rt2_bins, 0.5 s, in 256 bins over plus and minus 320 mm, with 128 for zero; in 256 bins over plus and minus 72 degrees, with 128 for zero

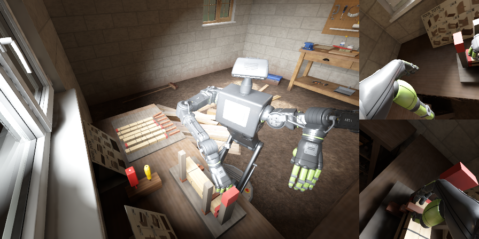R 501 176 160, 1 0 -100, 29 96 0, 23, tips 15 27 124, 24 66 126, 6 66 125, -10 40 66, -21 40 59. L 386 383 360, -1 0 -100, -97 -26 1, 96, tips 15 12 123, 21 -106 124, 4 -106 125, -13 -107 122, -28 -104 102. Base. Camera 940 351 896, -57 -57 -59, -69 72 -3

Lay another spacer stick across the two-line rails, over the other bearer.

0 107 104 136 128 128 128 193 128 128 128 128 128 128 128 128 128 128 128 128 128 128 128 128 128 128 128 128 128 0 128 128 128 128 128 128 128 128 128 128 128 128 128 128 128 128 128 128
